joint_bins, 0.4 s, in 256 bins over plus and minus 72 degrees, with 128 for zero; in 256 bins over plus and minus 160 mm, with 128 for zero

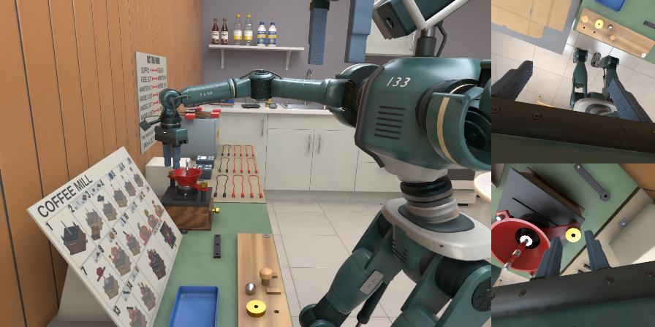R joints 95 41 -108 54 -78 81 -29, 591 -378 929, 0 0 -100, 65 -76 0, 33. L joints 146 53 -105 101 -51 113 -128, 350 261 1249, 0 0 -100, 0 -100 0, 110. Torso joints 389. Base. Camera 533 688 1224, -16 -95 -26, -99 16 3

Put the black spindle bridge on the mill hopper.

143 127 127 131 132 140 128 77 128 128 128 128 128 128 128 255 128 128 128 128
